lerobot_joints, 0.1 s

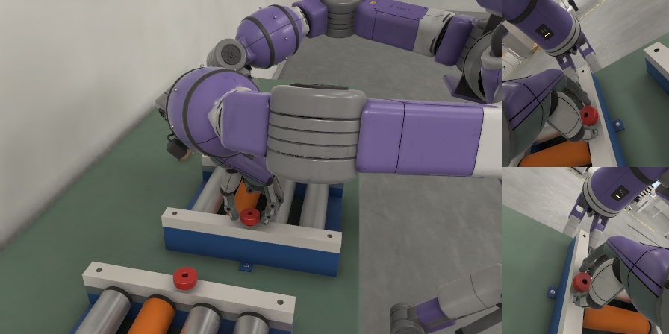R joints 131 28 -114 77 -45 93 57, 475 -122 901, 1 0 -100, -97 25 -1, 37, tips 15 21 124, 24 73 125, 6 73 125, -10 40 66. L joints 129 24 -110 75 131 -98 -126, 476 107 901, 0 0 -100, 99 14 0, 37, tips 15 -20 125, 23 -73 125, 7 -73 125, -10 -40 66. Torso joints 368. Base. Camera 357 684 1345, 17 -84 -51, -98 -21 1
{"right_j1.pos": 131.1, "right_j2.pos": 27.7, "right_j3.pos": -113.6, "right_j4.pos": 77.1, "right_j5.pos": -45.0, "right_j6.pos": 93.4, "right_j7.pos": 56.7, "right_grip.pos": 39, "right_thumb_x.pos": 15.1, "right_thumb_y.pos": 20.7, "right_thumb_z.pos": 124.3, "right_index_x.pos": 24.2, "right_index_y.pos": 72.9, "right_index_z.pos": 125.1, "right_middle_x.pos": 5.9, "right_middle_y.pos": 72.9, "right_middle_z.pos": 124.7, "right_ring_x.pos": -9.9, "right_ring_y.pos": 40.2, "right_ring_z.pos": 65.7, "left_j1.pos": 128.5, "left_j2.pos": 24.2, "left_j3.pos": -109.7, "left_j4.pos": 74.7, "left_j5.pos": 131.4, "left_j6.pos": -97.7, "left_j7.pos": -125.6, "left_grip.pos": 39, "left_thumb_x.pos": 15.1, "left_thumb_y.pos": -20.4, "left_thumb_z.pos": 124.6, "left_index_x.pos": 23.5, "left_index_y.pos": -72.6, "left_index_z.pos": 125.4, "left_middle_x.pos": 6.6, "left_middle_y.pos": -72.6, "left_middle_z.pos": 125.4, "left_ring_x.pos": -9.9, "left_ring_y.pos": -40.2, "left_ring_z.pos": 65.8, "t1.pos": 367.8, "forward.pos": 0.0, "left.pos": 0.0, "turn_left.pos": 0.0}

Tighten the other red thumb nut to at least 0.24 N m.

{"right_j1.pos": 130.9, "right_j2.pos": 21.5, "right_j3.pos": -113.4, "right_j4.pos": 76.2, "right_j5.pos": -53.4, "right_j6.pos": 102.9, "right_j7.pos": 37.8, "right_grip.pos": 38, "right_thumb_x.pos": 15.0, "right_thumb_y.pos": 21.2, "right_thumb_z.pos": 124.3, "right_index_x.pos": 24.2, "right_index_y.pos": 72.4, "right_index_z.pos": 125.1, "right_middle_x.pos": 5.9, "right_middle_y.pos": 72.9, "right_middle_z.pos": 124.7, "right_ring_x.pos": -9.9, "right_ring_y.pos": 40.2, "right_ring_z.pos": 65.8, "left_j1.pos": 129.3, "left_j2.pos": 31.9, "left_j3.pos": -110.3, "left_j4.pos": 80.4, "left_j5.pos": 136.4, "left_j6.pos": -84.4, "left_j7.pos": -105.8, "left_grip.pos": 39, "left_thumb_x.pos": 14.4, "left_thumb_y.pos": -19.8, "left_thumb_z.pos": 124.6, "left_index_x.pos": 23.4, "left_index_y.pos": -72.5, "left_index_z.pos": 125.4, "left_middle_x.pos": 6.6, "left_middle_y.pos": -72.7, "left_middle_z.pos": 125.3, "left_ring_x.pos": -9.9, "left_ring_y.pos": -40.0, "left_ring_z.pos": 65.8, "t1.pos": 367.6, "forward.pos": 0.0, "left.pos": 0.0, "turn_left.pos": 0.0}
